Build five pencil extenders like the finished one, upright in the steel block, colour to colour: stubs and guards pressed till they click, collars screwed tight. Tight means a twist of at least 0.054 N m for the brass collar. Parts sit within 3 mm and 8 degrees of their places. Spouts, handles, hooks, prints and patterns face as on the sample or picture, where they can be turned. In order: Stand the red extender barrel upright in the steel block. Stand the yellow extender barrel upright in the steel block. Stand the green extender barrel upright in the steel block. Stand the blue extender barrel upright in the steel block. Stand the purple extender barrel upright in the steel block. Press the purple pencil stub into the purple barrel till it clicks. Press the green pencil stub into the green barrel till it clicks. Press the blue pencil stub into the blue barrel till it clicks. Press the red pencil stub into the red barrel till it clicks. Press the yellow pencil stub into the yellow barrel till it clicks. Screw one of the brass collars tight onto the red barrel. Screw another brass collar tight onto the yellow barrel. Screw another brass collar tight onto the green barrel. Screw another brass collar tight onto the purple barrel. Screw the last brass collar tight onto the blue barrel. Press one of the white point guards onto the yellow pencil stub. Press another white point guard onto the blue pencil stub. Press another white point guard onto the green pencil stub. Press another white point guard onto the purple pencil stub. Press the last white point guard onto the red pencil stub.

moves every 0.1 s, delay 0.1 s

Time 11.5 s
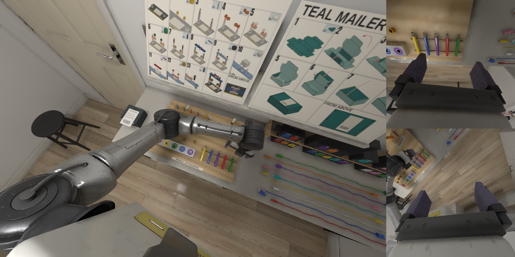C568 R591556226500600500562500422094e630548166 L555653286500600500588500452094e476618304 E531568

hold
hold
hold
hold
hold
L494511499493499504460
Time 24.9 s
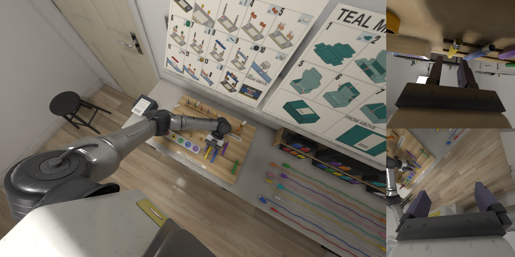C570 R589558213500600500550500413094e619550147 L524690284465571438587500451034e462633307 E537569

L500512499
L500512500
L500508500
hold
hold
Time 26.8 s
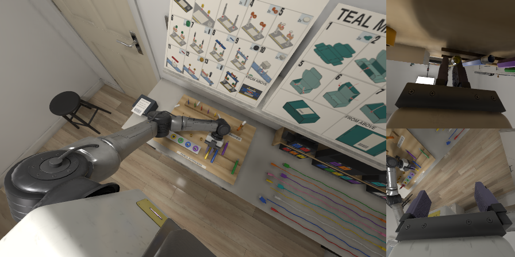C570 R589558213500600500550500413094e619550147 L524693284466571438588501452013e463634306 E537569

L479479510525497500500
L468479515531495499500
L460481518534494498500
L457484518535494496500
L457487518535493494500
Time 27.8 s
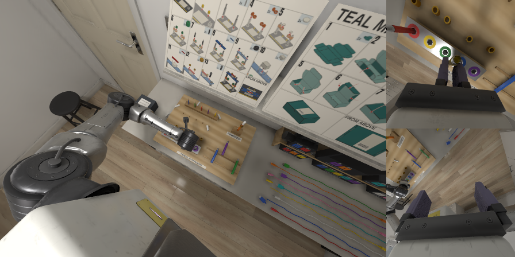C570 R589558213500600500550500413094e619550147 L486676301486592537598519491013e421621320 E537569

L468500514525497487500e469494494
L478504510518498490500e479498493
L490509505510499495500
L497512502
L501510501
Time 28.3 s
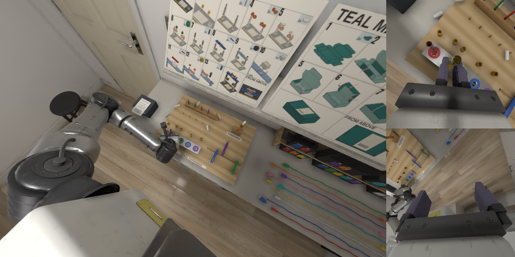C570 R589558213500600500550500413094e619550147 L471677307498571570600500502013e406619317 E537569

L501505500
L500502500
hold
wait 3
L500501500
L500503500
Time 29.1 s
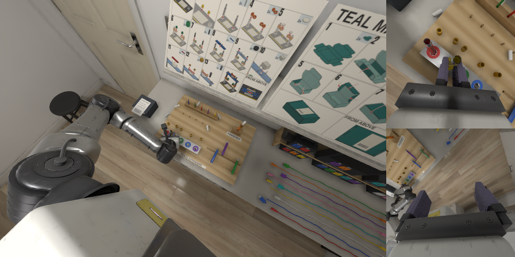C570 R589558213500600500550500413094e619550147 L471680307499571570600500502013e406621316 E537569

L500504500
L500505500
L500506500
L500506500
L500506500
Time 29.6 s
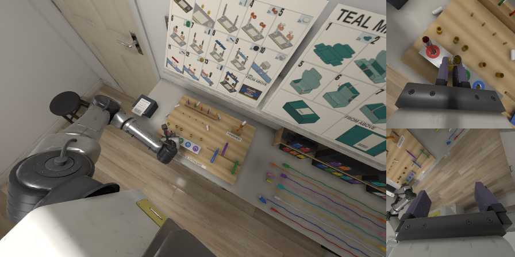C570 R589558213500600500550500413094e619550147 L471682307498571570600500502013e406621315 E537569

L500505500
L500505500
L500505500
L500506500
L500506500
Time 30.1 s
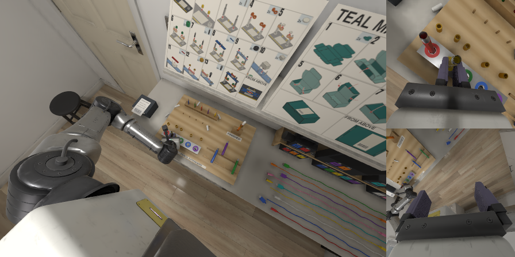C570 R589558213500600500550500413094e619550147 L471686308498571570600500502013e407623315 E537569

L500505500
L500503500
hold
hold
L500501500500500500517
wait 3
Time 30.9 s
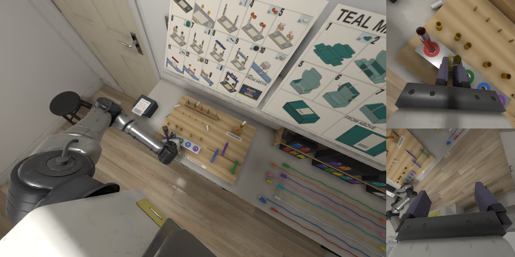C570 R589558213500600500550500413094e619550147 L471688307499571570600500502013e407623314 E537569

hold
hold
L500497498
L500491494e502498502
L500482489e502498503
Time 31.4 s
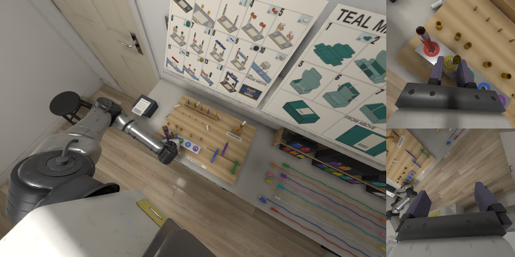C570 R589558213500600500550500413094e619550147 L471687307499571570600500502030e407624314 E537569

L501471484e501498503
L508469481497500502500e509501503
L527480479489501506500e528509503
L546493478481503509504e545515502
L555501477478505511500e553516499
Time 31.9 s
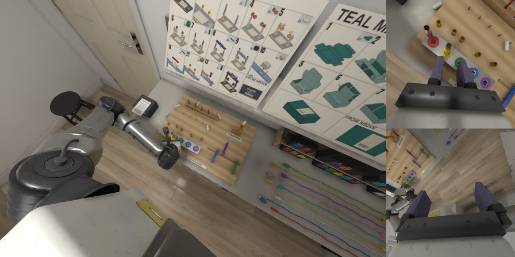C570 R589558213500600500550500413094e619550147 L476675298496576565600504501030e413624315 E537569

L556504476477506511500e555515496
L557505476476506509500e554512494
L556506477476506508500e556502498
L556506477475506508500e556497497
L556506478475506507500e551500490
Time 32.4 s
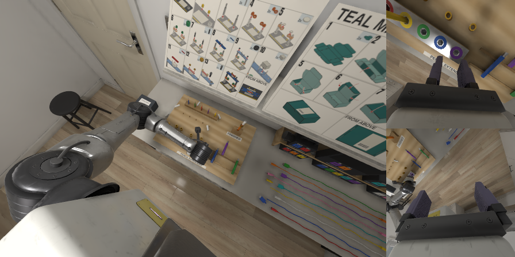C570 R589558213500600500550500413094e619550147 L506677285485595528597520485034e443630314 E537569

L556506477475507505500
L556507477475507504500
L556507478475506503500
L555508479475506502500
L554509479476506500500
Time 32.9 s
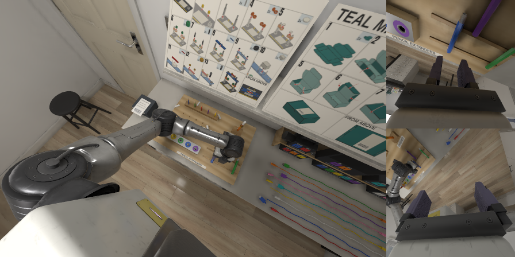C570 R589558213500600500550500413094e619550147 L538680273475596484592517464034e471631304 E537569

L550510481478505500500
L542511484481504500500
L530513489486503499500
L514518495493502499500
L502519500
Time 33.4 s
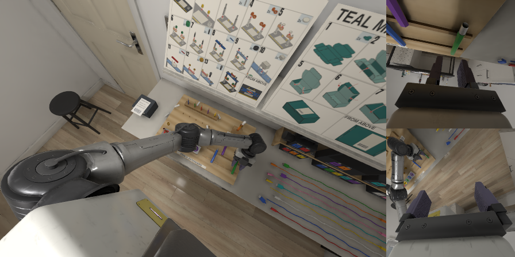C570 R589558213500600500550500413094e619550147 L562685264472582451588501452034e496627286 E537569

L498511501
hold
hold
L500506501
L500511501
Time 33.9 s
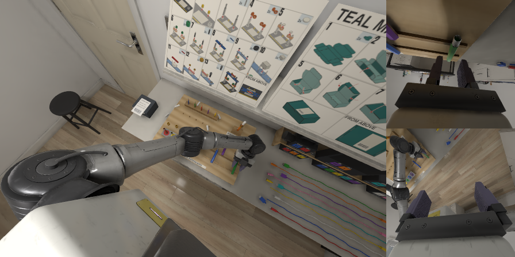C570 R589558213500600500550500413094e619550147 L563690264472582450587500451034e498627283 E537569

L500513500
L501512500
L500508500
hold
hold
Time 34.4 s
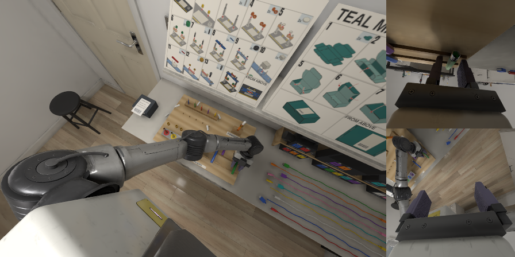C570 R589558213500600500550500413094e619550147 L563696264472582450587500451034e501626279 E537569

L500500501500500500466
hold
hold
hold
hold
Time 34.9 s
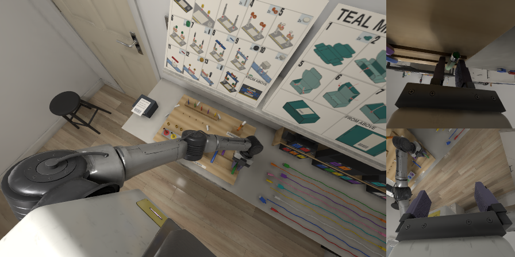C570 R589558213500600500550500413094e619550147 L563696264472582450587500451019e501626279 E537569

hold
hold
hold
L500494500
L499489500500500499500
L492487504503500495500e476508525
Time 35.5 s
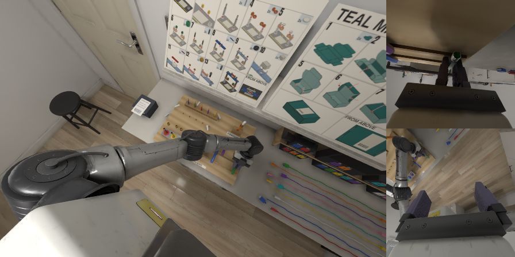C570 R589558213500600500550500413094e619550147 L563695264472582450587500451013e500627280 E537569

L483488509505501490500e461514535
L474490513507503487500
L469491514509503485500
L465490516511504482500
L459489519513505480500
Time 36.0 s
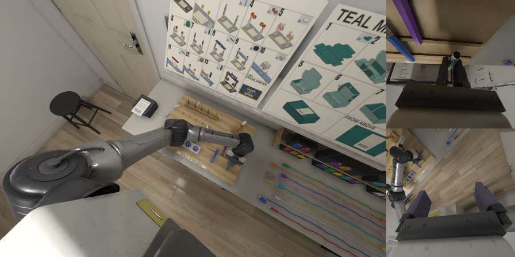C570 R589558213500600500550500413094e619550147 L553689269487591461585489448013e479633297 E537569

L454489521515505479500
L452489522517506479500
L453489522518506480500e430491522
L454489522518506480500
L453489522519506481500
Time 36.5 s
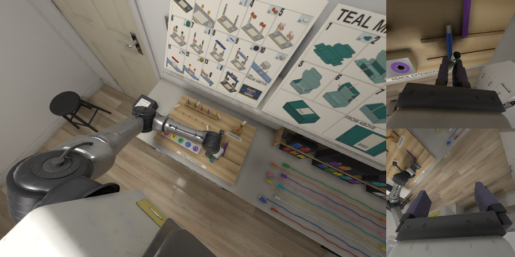C570 R589558213500600500550500413094e619550147 L528683281522597490572477434013e441633312 E537569

L452490522520505482500
L453490523521505483500
L453490523522504483500
L452491523523504484500e435474488
L453493523523503485500e442473485
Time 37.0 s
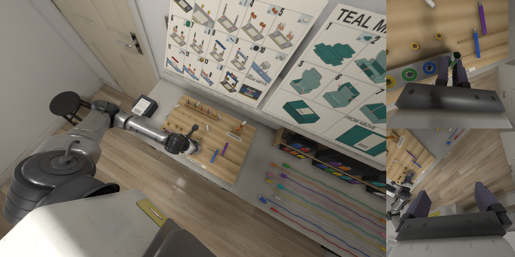C570 R589558213500600500550500413094e619550147 L502677293554582521557483420013e402624312 E537569

L460495520520502487500e453477484
L469499514516501490500
L480504509511501494500
L492509505
L499511502
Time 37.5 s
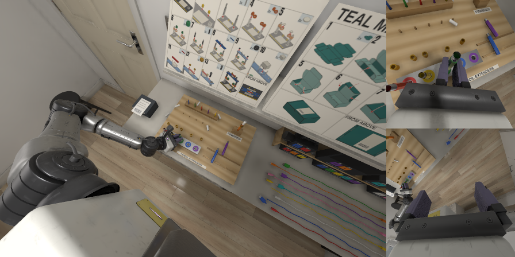C570 R589558213500600500550500413094e619550147 L483675302570558542552499414013e380613304 E537569

L501508500501499500500
L500504500
L500501500500500500500
hold
hold
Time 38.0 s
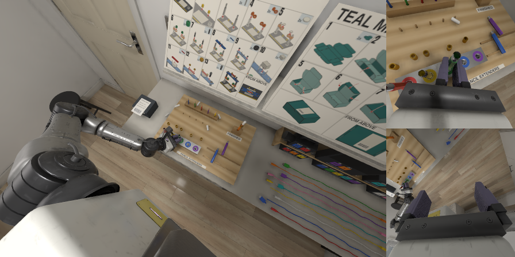C570 R589558213500600500550500413094e619550147 L482679302570557543552500415013e380615303 E537569

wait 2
L500501500500501500500
L500502500
L499504500
L500506500499500499500
L500506500
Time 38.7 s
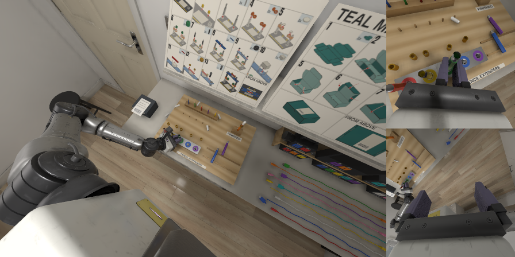C570 R589558213500600500550500413094e619550147 L482680302570558542551500414013e380615303 E537569

L500505500500500500500
L500506500
L500506500
L500506500
L500505500
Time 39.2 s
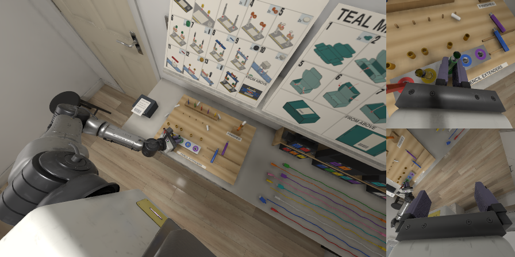C570 R589558213500600500550500413094e619550147 L482683302570557542551499414013e381617302 E537569

L500505500
L500506500
L500506500
L500504500
hold
